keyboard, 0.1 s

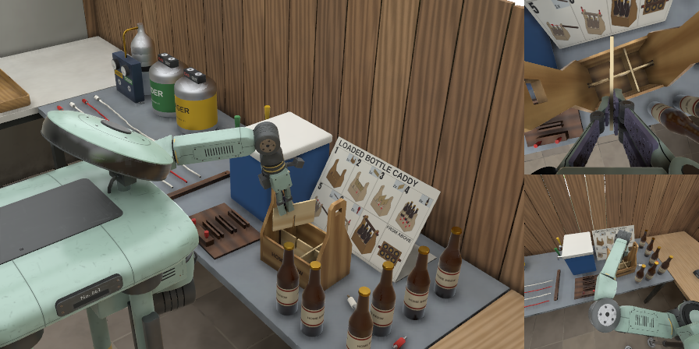R 66 1037 1500, 22 97 11, 40 2 -92, 4. Base. Camera 1261, 0 53 85, 100 0 0

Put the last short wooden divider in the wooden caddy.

> d3 f11 w3 q2 x4
